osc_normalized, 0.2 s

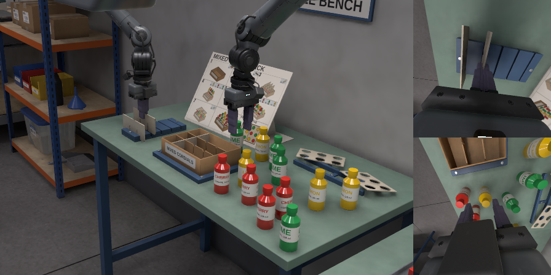R 345 -165 183, 0 1 -100, 100 0 0, 47. L 322 349 78, 1 0 -100, 100 -1 1, 2. Base. Camera -601 -1205 704, 58 73 -37, 79 -61 3

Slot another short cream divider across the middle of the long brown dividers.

[0.000, 0.000, 0.000, 0.000, 0.000, 0.000, 0.00, 0.003, -0.006, 0.251, 0.000, 0.000, 0.000, 1.00, 0.000, 0.000, 0.000]
